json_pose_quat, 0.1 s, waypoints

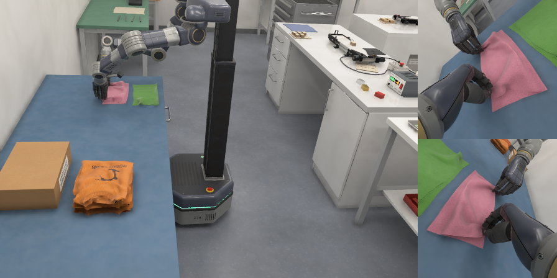R 524 -127 821, 1 4 -100, 10 99 4, 0, tips 16 45 122, 21 56 125, 4 53 124, -13 51 122, -27 52 109. L 528 62 819, 0 -3 -100, -11 99 -3, 0, tips 15 -46 122, 22 -56 126, 4 -54 124, -13 -50 122, -27 -52 109. Base. Camera 296 1975 1727, -16 -84 -52, -99 14 7
{"right": {"position": [0.524, -0.127, 0.821], "rotation": [0.002, 0.048, 0.999, 0.019], "gripper": 0.000, "thumb": [0.016, 0.045, 0.122], "index": [0.021, 0.056, 0.125], "middle": [0.004, 0.053, 0.124], "ring": [-0.013, 0.051, 0.122], "little": [-0.027, 0.052, 0.109]}, "left": {"position": [0.528, 0.062, 0.819], "rotation": [0.001, -0.055, 0.998, -0.017], "gripper": 0.000, "thumb": [0.015, -0.046, 0.122], "index": [0.022, -0.056, 0.126], "middle": [0.004, -0.054, 0.124], "ring": [-0.013, -0.050, 0.122], "little": [-0.027, -0.052, 0.109]}, "base": [0.000, 0.000, 0.000]}

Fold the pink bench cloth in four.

{"right": {"position": [0.524, -0.127, 0.820], "rotation": [-0.002, 0.049, 0.999, 0.014], "thumb": [0.017, 0.057, 0.116], "index": [0.020, 0.045, 0.121], "middle": [0.005, 0.050, 0.123], "ring": [-0.013, 0.052, 0.122], "little": [-0.027, 0.053, 0.109]}, "left": {"rotation": [-0.002, -0.057, 0.998, -0.019], "thumb": [0.018, -0.059, 0.116], "index": [0.021, -0.043, 0.121], "middle": [0.004, -0.050, 0.123]}}
